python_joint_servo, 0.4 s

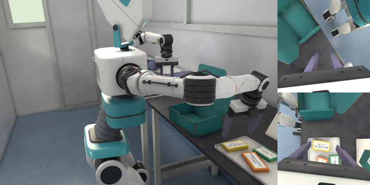R joints 110 69 -116 95 -67 75 -67, 458 -347 77, 2 31 -95, 100 -6 0, 110. L joints 114 43 -96 124 -70 89 -30, 340 148 165, 0 0 -100, -94 35 0, 44. Torso joints 300. Base. Camera -151 -1085 575, 24 92 -32, 96 -27 -5
right.servo_j([1.928, 1.210, -2.030, 1.650, -1.167, 1.302, -1.164])
right.gripper.move(0.110)
left.servo_j([1.986, 0.758, -1.667, 2.168, -1.214, 1.561, -0.532])
left.gripper.move(0.044)
torso.move(0.300)
base.move(0.000, 0.000, 0.000)

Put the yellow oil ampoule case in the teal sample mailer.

right.servo_j([1.806, 1.208, -2.051, 1.641, -1.199, 1.184, -1.225])
